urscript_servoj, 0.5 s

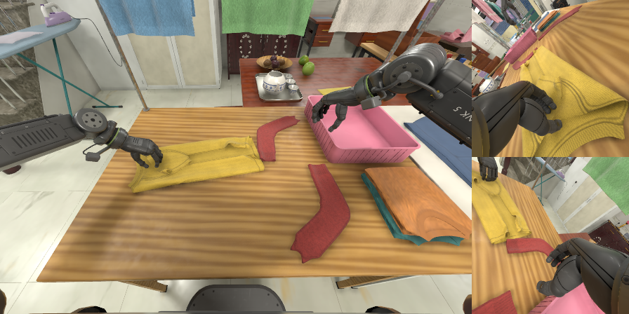R joints 85 65 -68 107 -91 70 -173, 525 -248 952, 1 1 -100, 82 57 1, 36, tips 13 15 104, 18 63 105, 4 64 105, -11 64 102, -23 66 92. L joints 97 65 -112 91 129 -56 -69, 501 287 797, 0 0 -100, -21 98 0, 20, tips 13 -22 105, 18 -54 106, 3 -55 105, -10 -52 103, -23 -58 92. Torso joints 581. Base. Head 0 48. Camera 131 -1 1250, 67 0 -75, 0 -100 0
servoj([1.4837, 1.1391, -1.1836, 1.8664, -1.5945, 1.2245, -3.0119]) # right
rq_move(141) # right
set_thumb([0.013, 0.015, 0.104]) # right
set_index([0.018, 0.063, 0.105]) # right
set_middle([0.004, 0.064, 0.105]) # right
set_ring([-0.011, 0.064, 0.102]) # right
set_little([-0.023, 0.066, 0.092]) # right
servoj([1.6945, 1.1360, -1.9516, 1.5856, 2.2465, -0.9723, -1.2060]) # left
rq_move(193) # left
set_thumb([0.013, -0.022, 0.105]) # left
set_index([0.018, -0.054, 0.106]) # left
set_middle([0.003, -0.055, 0.105]) # left
set_ring([-0.010, -0.052, 0.103]) # left
set_little([-0.023, -0.058, 0.092]) # left
set_torso([0.581])
set_base([0.000, 0.000, 0.0000])
set_head([0.0006, 0.8392])

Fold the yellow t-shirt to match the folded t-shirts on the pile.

servoj([1.4843, 1.1375, -1.1837, 1.8654, -1.5949, 1.2255, -3.0114]) # right
rq_move(139) # right
set_thumb([0.012, 0.015, 0.104]) # right
set_middle([0.003, 0.064, 0.105]) # right
set_little([-0.023, 0.066, 0.091]) # right
servoj([1.6911, 1.1305, -1.9536, 1.5865, 2.2396, -0.9669, -1.1988]) # left
rq_move(255) # left
set_thumb([0.013, -0.033, 0.105]) # left
set_index([0.018, -0.041, 0.105]) # left
set_middle([0.003, -0.045, 0.105]) # left
set_ring([-0.010, -0.041, 0.102]) # left
set_little([-0.024, -0.047, 0.092]) # left
set_base([0.000, 0.000, -0.0001])
